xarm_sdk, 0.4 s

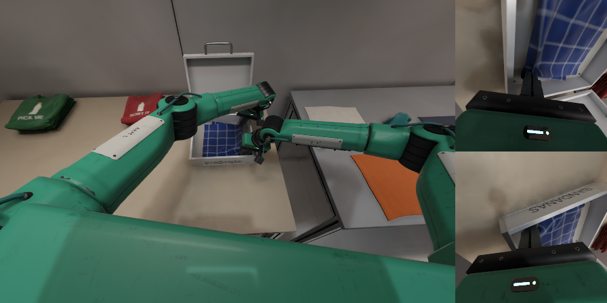R 564 1 842, 11 40 -91, -17 91 38, 2. L 733 31 842, 7 39 -92, -17 91 38, 2. Base. Head 8 55. Camera 128 9 1473, 56 8 -82, 14 -99 0
right.set_servo_cartesian([563.6, 0.7, 842.1, 157.4, 9.6, -173.4])
right.set_gripper_position(15)
left.set_servo_cartesian([732.7, 31.3, 842.4, 157.8, 7.3, -172.4])
left.set_gripper_position(14)
base.move(0.0, 0.0, 0.0)
head.move(7.9, 55.0)

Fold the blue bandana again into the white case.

right.set_servo_cartesian([560.0, 0.1, 837.7, 160.8, 9.7, -172.8])
right.set_gripper_position(0)
left.set_servo_cartesian([730.8, 24.1, 837.4, 161.1, 7.6, -171.9])
left.set_gripper_position(9)
